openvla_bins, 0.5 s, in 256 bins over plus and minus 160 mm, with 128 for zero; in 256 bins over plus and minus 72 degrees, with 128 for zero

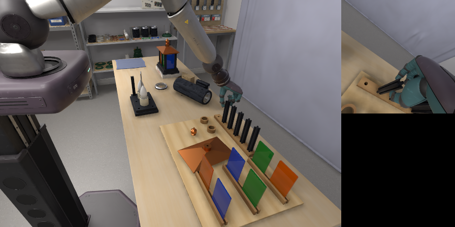R 261 -44 860, 0 83 56, 95 -17 25, 14, tips 15 26 125, 15 67 126, 6 43 74, -10 40 66, -21 39 59. Base. Camera 578, 1 -83 -56

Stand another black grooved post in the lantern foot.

128 128 128 128 128 128 0 128 136 128 129 119 128 128 128 128 128 128 128 128 128 128 128 128 128
